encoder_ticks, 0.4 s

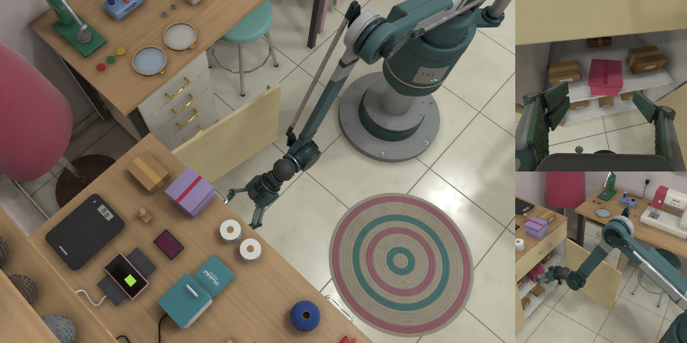R joints 49 67 158 -10 41 13, 710 -839 160, 41 -64 -65, -84 -54 0, 136. Torso joints 34. Camera 1202 -742 1906, -37 0 -93, 2 100 -1
2608,2816,3847,1938,2518,2192,136,34

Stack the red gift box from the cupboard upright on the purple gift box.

2611,2852,3849,1922,2489,2210,136,34
